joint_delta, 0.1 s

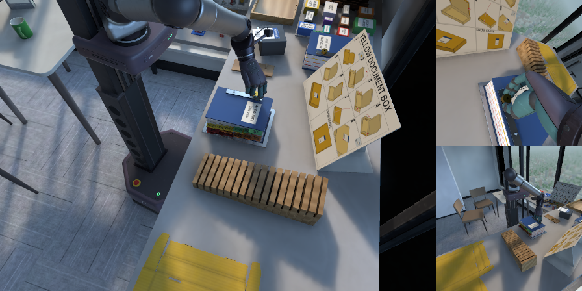R joints 22 67 57 116 67 -73 -45, 489 100 108, -1 2 -100, 82 -58 -1, 16, tips 13 30 124, 24 60 125, 6 60 124, -10 40 61, -21 40 55. Torso joints 891. Base. Camera 708 -597 882, -26 47 -84, 89 45 -2

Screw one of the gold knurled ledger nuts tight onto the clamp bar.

R426552523358707327710485t505524491i498489496m500492496r500500498l501500500 T501 B500500500
